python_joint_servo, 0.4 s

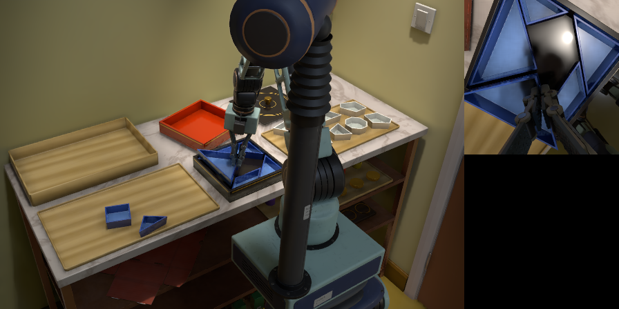R joints 12 28 -2 118 10 32 21, 460 -87 897, 6 6 -100, -69 -72 -8, 2. Torso joints 370. Base. Camera -622 629 1830, 69 -44 -58, -54 -84 1
arm.servo_j([0.210, 0.494, -0.043, 2.051, 0.173, 0.560, 0.368])
arm.gripper.move(0.002)
torso.move(0.370)
base.move(0.000, 0.000, 0.000)

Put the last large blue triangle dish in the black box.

arm.servo_j([0.222, 0.540, -0.031, 2.059, 0.187, 0.503, 0.351])
arm.gripper.move(0.000)
